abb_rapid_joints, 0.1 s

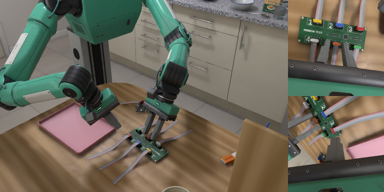R joints 31 51 -17 103 -101 92 49, 586 -349 923, 19 45 -87, -32 -81 -49, 0. L joints 63 -16 -55 48 -119 76 -39, 654 -266 880, 0 -50 -87, -100 1 0, 27. Torso joints 618. Camera 1171 -743 1502, -62 55 -56, 67 74 -2
T_ROB_R: MoveAbsJ [30.8,50.7,-16.9,102.6,-100.8,91.8,48.9], vmax, fine, tool0;
T_ROB_R: g_MoveTo 0.0;
T_ROB_L: MoveAbsJ [63.1,-16.4,-55.5,48.1,-119.3,75.6,-39.3], vmax, fine, tool0;
T_ROB_L: g_MoveTo 27.0;
Set_torso [618.1];

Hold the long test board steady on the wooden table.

T_ROB_R: g_MoveTo 0.2;
T_ROB_L: MoveAbsJ [63.0,-16.1,-55.5,48.7,-119.3,75.8,-39.0], vmax, fine, tool0;
